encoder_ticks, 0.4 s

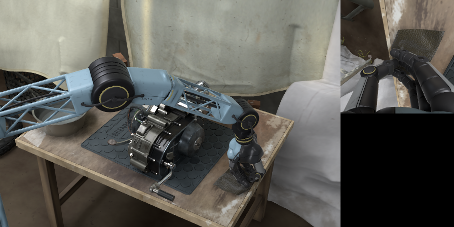R joints 91 73 7 49 -11 48 -121, 76 -955 591, -2 -18 -98, 79 60 -13, 0, tips 0 -8 174, 30 -9 173, 0 14 181, -30 -7 173. Torso joints 320. Camera -1078 -326 1810, 77 -23 -59, -27 -96 2
3089,2877,2132,2605,1919,2598,673,0,0,-8,174,30,-9,173,0,14,181,-30,-7,173,320

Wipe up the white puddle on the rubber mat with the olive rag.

3073,2870,2127,2621,1916,2586,691,0,0,9,164,30,-9,172,0,-7,172,-30,-8,172,320
